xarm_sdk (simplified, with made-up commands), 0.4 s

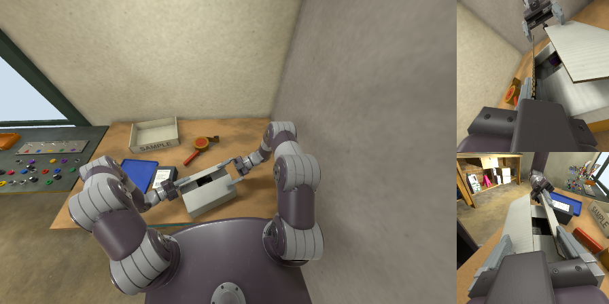R 397 -37 159, -23 92 -33, 89 33 32, 94. L 407 152 135, 49 -85 -17, -54 -15 -83, 10. Base. Camera 16 -8 868, 60 -8 -80, -13 -99 0
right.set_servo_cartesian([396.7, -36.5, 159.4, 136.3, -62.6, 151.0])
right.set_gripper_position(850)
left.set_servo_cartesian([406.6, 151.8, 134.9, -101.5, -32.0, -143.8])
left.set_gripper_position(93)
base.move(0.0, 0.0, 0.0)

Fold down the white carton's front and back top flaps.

right.set_servo_cartesian([401.6, -41.0, 155.1, 133.8, -62.3, 154.1])
left.set_servo_cartesian([406.0, 153.5, 137.2, -101.3, -31.1, -145.0])
left.set_gripper_position(7)
base.move(0.1, 0.1, 0.0)
